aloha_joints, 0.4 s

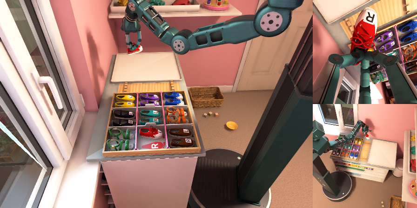R joints 14 59 69 -14 -89 -162, 659 -176 300, 0 0 -100, -80 60 0, 0, tips 0 -10 152, 5 3 151, -5 3 152. Torso joints 634. Base. Camera 280 766 758, 19 -74 -65, -97 -25 -1
[0.251, 1.023, 1.198, -0.249, -1.561, -2.827, 0.00, 0.000, -0.010, 0.152, 0.005, 0.003, 0.151, -0.005, 0.003, 0.152, 0.634, 0.000, 0.000, 0.000]

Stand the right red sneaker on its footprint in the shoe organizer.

[0.250, 1.016, 1.198, -0.251, -1.555, -2.825, 0.26, 0.000, 0.018, 0.133, -0.027, -0.016, 0.120, 0.028, -0.016, 0.119, 0.678, 0.000, 0.000, 0.000]
